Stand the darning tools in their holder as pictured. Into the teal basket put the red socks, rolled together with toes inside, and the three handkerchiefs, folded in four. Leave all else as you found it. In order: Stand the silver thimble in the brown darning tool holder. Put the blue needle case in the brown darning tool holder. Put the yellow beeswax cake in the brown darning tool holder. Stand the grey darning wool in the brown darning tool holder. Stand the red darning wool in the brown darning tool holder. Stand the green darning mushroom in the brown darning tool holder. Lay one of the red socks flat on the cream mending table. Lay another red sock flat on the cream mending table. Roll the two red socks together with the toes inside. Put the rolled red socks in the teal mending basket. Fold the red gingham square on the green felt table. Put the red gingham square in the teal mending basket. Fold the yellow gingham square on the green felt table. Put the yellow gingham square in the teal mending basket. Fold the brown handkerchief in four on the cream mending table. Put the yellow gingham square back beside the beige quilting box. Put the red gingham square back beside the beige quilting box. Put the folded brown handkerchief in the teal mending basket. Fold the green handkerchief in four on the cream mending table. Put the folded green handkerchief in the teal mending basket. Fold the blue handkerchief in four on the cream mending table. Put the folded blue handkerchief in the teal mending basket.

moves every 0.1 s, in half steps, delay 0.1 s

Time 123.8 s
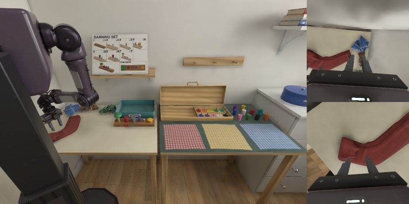C528 R330652445500600502538498592047e411581421 L301605484501587550501450587022e316580370

R480512474509518495500
R478514474509520495500
R478518471509522495500
R479522473509522495500
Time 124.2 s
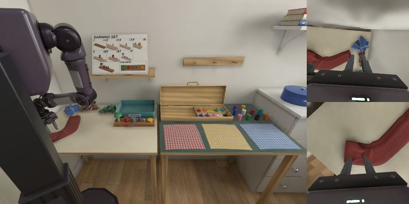C528 R325655439505600507551491586036e408580423 L301605484501587550501450587022e316580370

R480526474509522495500
R485528479509520495500
R491528484509518495500
R498528492507516496500
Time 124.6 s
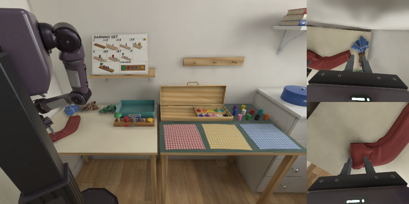C528 R321661434511599512563483576036e401579424 L301605484501587550501450587022e316580370

R501524497506514499500
R502514499504508500500
R502502499502502499490
R505498501500500500500
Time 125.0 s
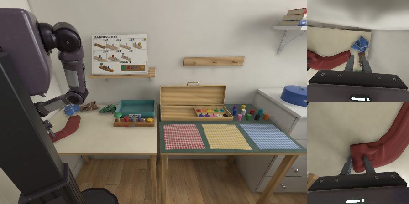C528 R321666434514598515569479569036e397578425 L300605484501587550501450587022e316580370

R508498505500500500490
R510498506
R510498506
R509498507500500500490
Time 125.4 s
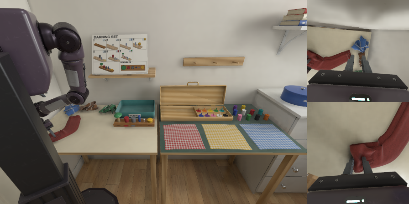C528 R322665435515598515569479569026e398578425 L301605484501587550501450587022e316580370

R509498507500500500490
R506498503500500500490
hold
R502498499500500500490
